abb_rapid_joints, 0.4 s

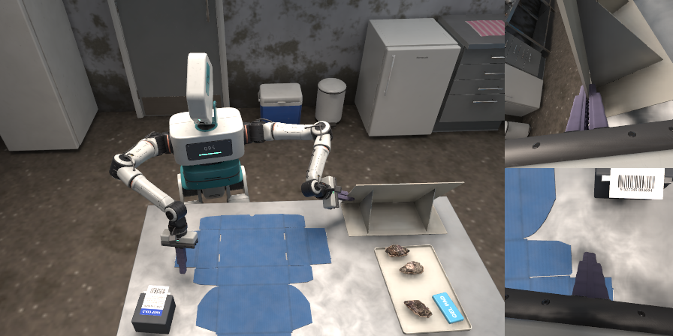R joints 114 23 -119 75 -78 68 -111, 625 -166 42, 30 -5 -95, -34 -94 -6, 0. L joints 118 58 -126 93 62 -115 91, 428 578 93, -20 80 -56, 86 -13 -50, 3. Torso joints 203. Base. Camera 1539 -30 1333, -74 12 -66, 17 98 -2
T_ROB_R: MoveAbsJ [114.1,22.9,-118.9,75.1,-78.4,68.3,-111.1], vmax, fine, tool0;
T_ROB_R: g_MoveTo 0.0;
T_ROB_L: MoveAbsJ [117.5,58.0,-126.0,92.8,62.0,-115.3,90.7], vmax, fine, tool0;
T_ROB_L: g_MoveTo 2.8;
Set_torso [203.2];
Set_base [0.0,0.0,0.0];

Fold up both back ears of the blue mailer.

T_ROB_L: MoveAbsJ [117.5,58.0,-126.1,93.0,61.7,-115.3,91.1], vmax, fine, tool0;
T_ROB_L: g_MoveTo 39.8;
Set_base [-0.2,-0.1,0.0];
